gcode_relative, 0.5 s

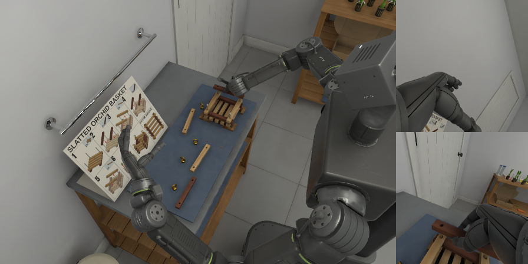R 484 -499 118, 46 -9 -89, -18 -98 1, 7, tips 13 25 104, 13 50 105, 5 38 53, -9 35 47, -18 35 43. L 567 115 510, -7 -99 15, -95 2 -30, 81, tips 13 10 103, 18 -89 104, 3 -89 105, -11 -90 102, -24 -88 86. Base. Camera 280 551 1195, 19 -57 -80, -95 -30 0

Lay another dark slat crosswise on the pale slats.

T1 G91 G1 X-0.2 Y-0.3 Z-5.2 A0.0 B0.0 C0.0 S0.0
